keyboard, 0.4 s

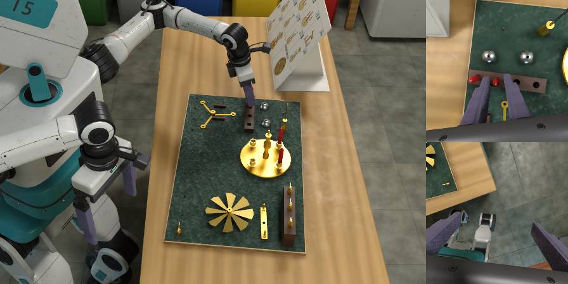R -187 939 696, 0 100 0, -47 0 -88, 128. L 148 1206 1356, 25 97 5, 18 0 -98, 26. Base. Camera 2137, 2 72 69, 100 -2 0

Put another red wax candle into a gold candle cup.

L> x18
